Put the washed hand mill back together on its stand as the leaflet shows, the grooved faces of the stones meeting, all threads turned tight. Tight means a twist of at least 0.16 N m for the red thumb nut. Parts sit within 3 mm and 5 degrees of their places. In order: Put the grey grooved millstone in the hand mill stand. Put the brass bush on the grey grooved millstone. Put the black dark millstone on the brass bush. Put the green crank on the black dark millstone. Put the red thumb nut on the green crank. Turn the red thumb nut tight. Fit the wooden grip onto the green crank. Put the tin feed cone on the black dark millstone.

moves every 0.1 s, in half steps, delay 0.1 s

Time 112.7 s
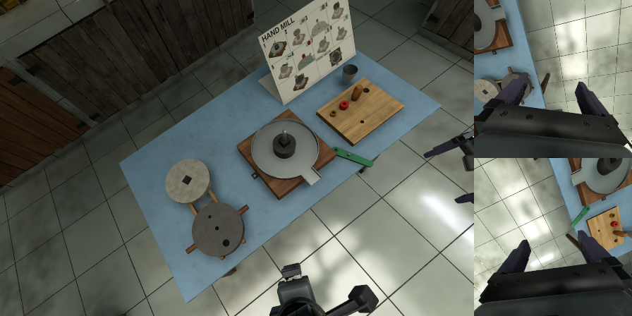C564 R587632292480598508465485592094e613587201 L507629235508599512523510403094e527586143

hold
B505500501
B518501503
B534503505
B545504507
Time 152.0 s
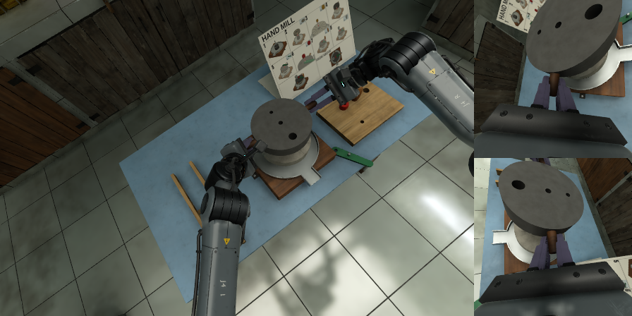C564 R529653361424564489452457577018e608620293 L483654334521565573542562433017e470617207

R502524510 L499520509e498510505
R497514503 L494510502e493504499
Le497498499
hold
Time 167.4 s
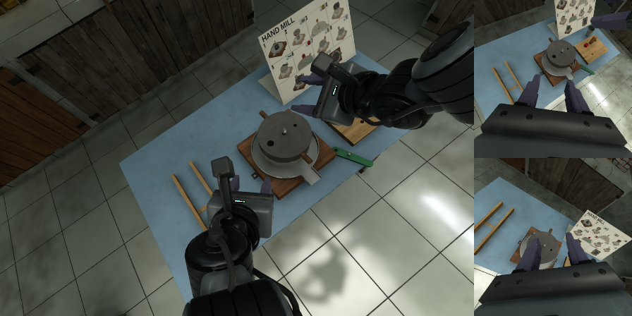C564 R515602331449564558537456582050e602535336 L487606286508573567599501487049e515553170

R526564505481502518500e535534544
R536582505475502523500e550554560
R545588504472502526500e563566565
R548588502472502526500e575574565
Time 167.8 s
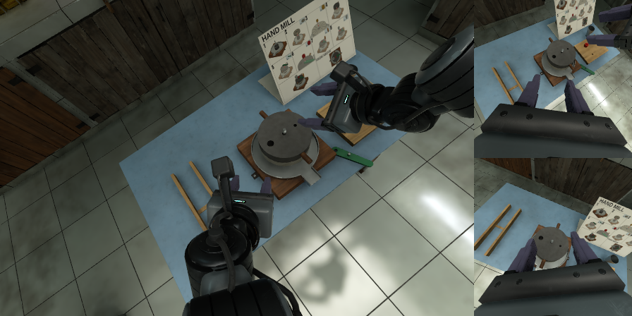C564 R522619332439563548545478587082e612545347 L487606286508573567599501487049e515553170

R553586498470502527500e594580562
R558584494470502527500e611594557
R557574492473502524500e624602545
R553564492474502521500e630596528
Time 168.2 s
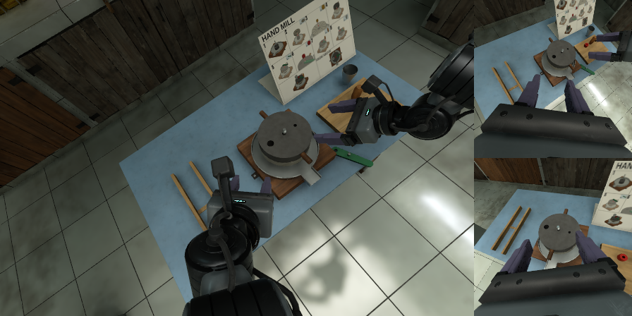C564 R534637331428560536549506587086e634564359 L487606286508573567599501487049e515553170

R549556493476502520500e628588513
R550554495478504520500e614576500
R551552497478504522500e591558490
R552554496477504522500e566544488 Le500500500
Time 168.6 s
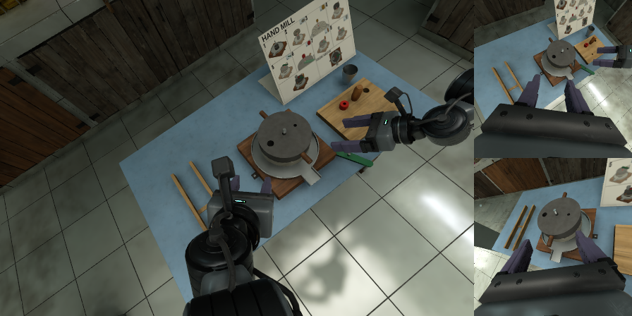C564 R546649330421555529549528582086e657580359 L487606286508573567599501487049e515553170

R559556496475504523500
R565562495474506526500
R569566494472508526500
R572568491470508527500e507546491
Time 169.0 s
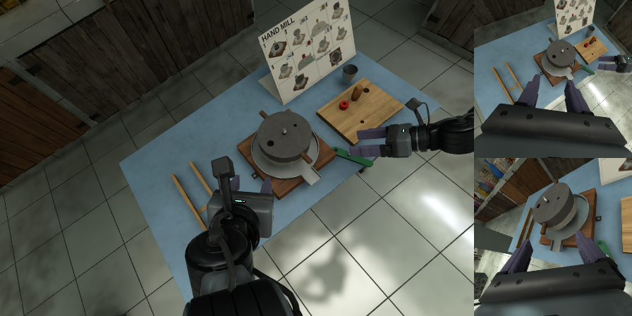C564 R562664328413544522546556569086e664587357 L487606286508573567599501487049e515553170

R572568491470510527500e504558488
R574570492468512528500e497564486
R572570493469512530500e497572482
R569572494469512530500e503584471
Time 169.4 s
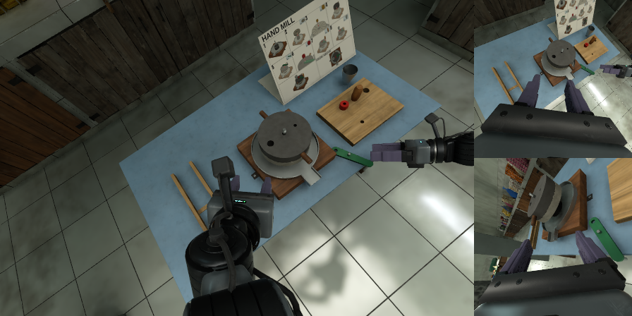C564 R576677327407531521538577552086e664601354 L487606286508573567599501487049e515553170

R569574494466514529500e512590461
R563570496466516529500e519592451
R551566499468516528500e530588441
R541564501470514527500e546582428
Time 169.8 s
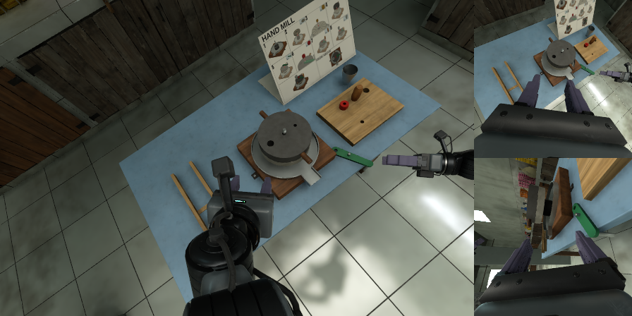C564 R589693326404516525522594527086e669620344 L487606286508573567599500487049e515553170

R536572503467516530500e556592402
R533586508462520535500e550606372
R523586508471516525500e528590377
R506578509485510510500e504566402
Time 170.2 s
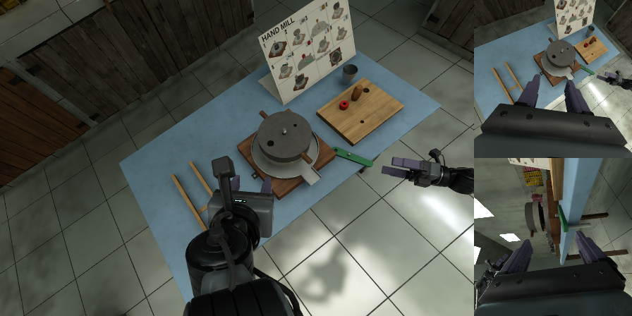C564 R596710327406501534502600502086e678640319 L487606285508574567599500487049e515553170

R490560513e491546428
R487544510e487534451
R493526505e491518473
R496510501
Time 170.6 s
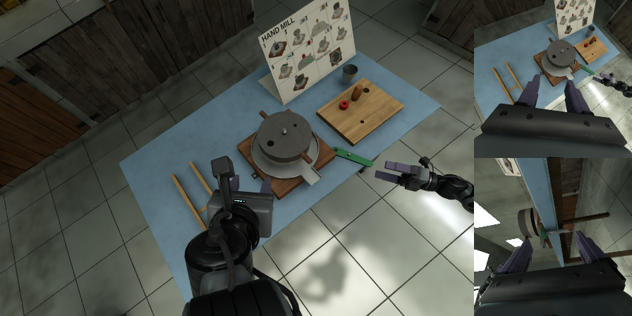C564 R594720329407500536500600500086e676648307 L487606286508573567599501487049e515553170

hold
hold
R500500500
hold
hold
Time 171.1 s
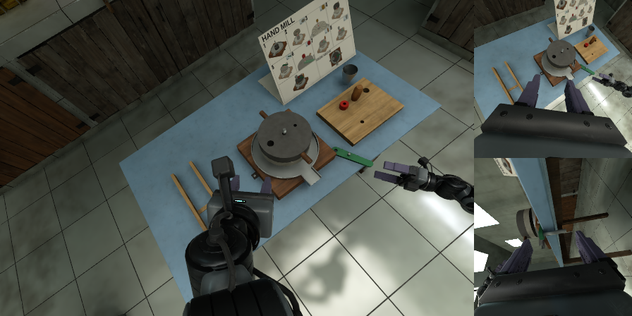C564 R594720329407501536501600500086e676648307 L487606286508573567599501487049e515553170

R485500506
R471500509e496504495
R462500513501500502500e497506493
R464500512e494506496
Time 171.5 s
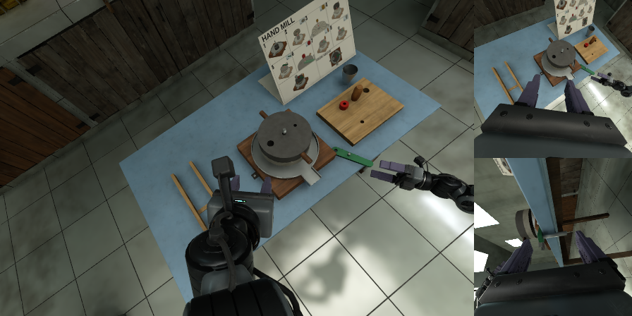C564 R589720331407500536500600500086e675649307 L487606286508573567599501487049e515553170

R466498512e490504502
R468498513
R470500512
R475500508
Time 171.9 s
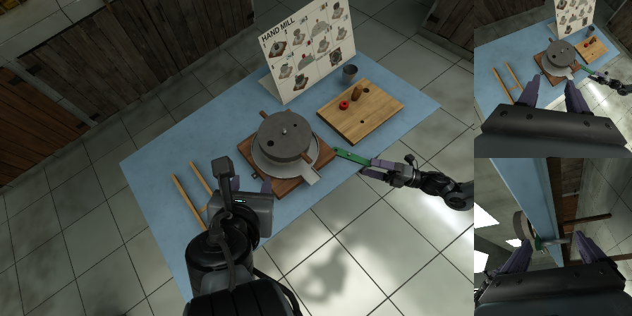C564 R582720334407500536500600500086e672650307 L487606286508573567599501487049e515553170

R486500503
R496500501
hold
R500500500500500500460
R500500500500500500460
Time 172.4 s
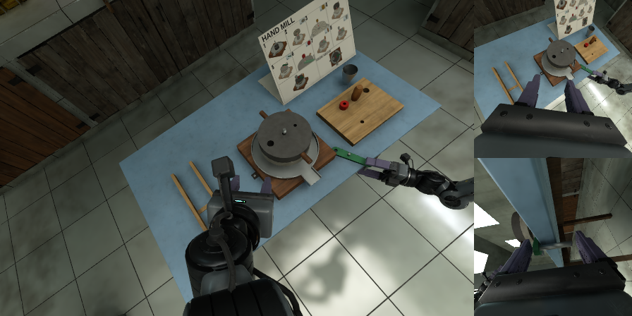C564 R580720334407500536500600500086e671650307 L487606286508573567599501487049e515553170

R500500500500500500460
hold
R500500500500500500460
R500500500500500500460
R500500500500500500490
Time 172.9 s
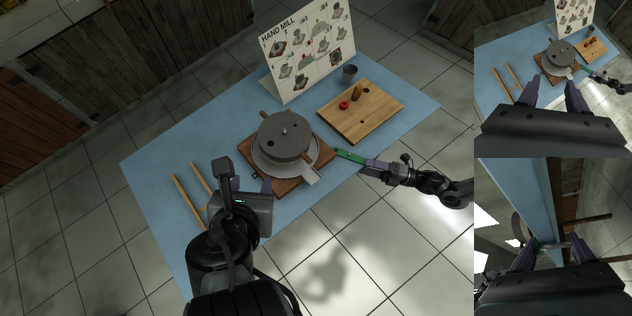C564 R580720334407500536500600500065e671650307 L487606286508573567599501487049e515553170

R500500500500500500490
R500500500500500500490
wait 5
R502492499
R506486498
R517486493
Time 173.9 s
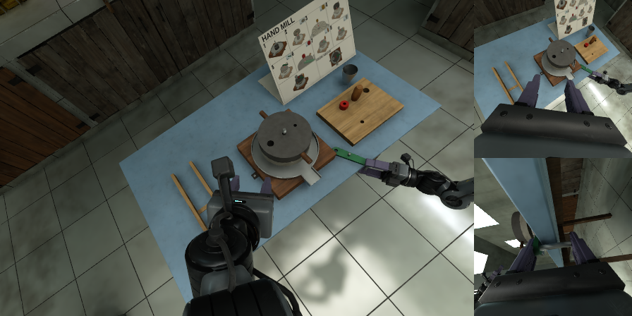C564 R580719334407501536501600500065e673648309 L487606286508573567599501487049e515553170

R527490487
R531488481
R531482481
R520464490
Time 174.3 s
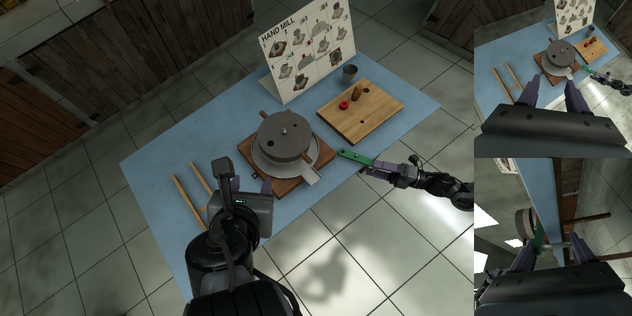C564 R587716330407501536501600500065e678646310 L487606286508573567599501487049e515553170

R507446497
R502436499
R502438499
R502448499
